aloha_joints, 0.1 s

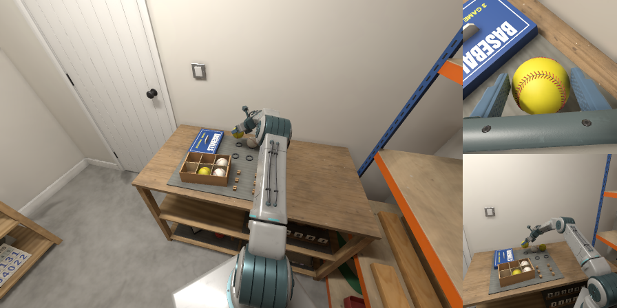R joints 39 62 12 59 -138 -32 -76, 777 -347 139, 71 11 -70, 16 -99 0, 71. Torso joints 520. Base. Head -28 42. Camera -2 111 758, 66 -34 -67, -47 -89 0
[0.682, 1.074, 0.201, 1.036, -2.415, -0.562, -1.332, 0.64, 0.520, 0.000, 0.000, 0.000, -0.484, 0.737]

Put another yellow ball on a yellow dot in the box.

[0.671, 0.930, 0.231, 1.220, -2.435, -0.498, -1.294, 0.59, 0.519, 0.000, 0.000, 0.000, -0.483, 0.737]
